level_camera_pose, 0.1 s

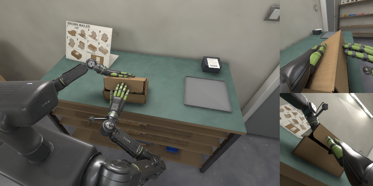R -134 709 592, 17 65 74, 15 -76 64, 30, tips 56 104 74, 27 143 97, 3 154 101, -18 144 97, -40 123 85. L -135 690 702, 36 83 -43, -90 18 -41, 30, tips 55 -104 74, 26 -144 96, 4 -154 101, -18 -146 97, -40 -122 85. Base. Camera 1564, -1 73 68, 100 2 0
R467677398517565574515424564030t500500500i500500500m500500500r500500500l500500500 L466673426536583457410518459030t500500500i500500500m500500500r500500500l500500500 B500500500

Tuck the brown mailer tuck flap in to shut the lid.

R467679400516567572515426566026t499500500m504493508r500500501 L466673425535583457410517460030t501501501i500501501m500501501r500501501
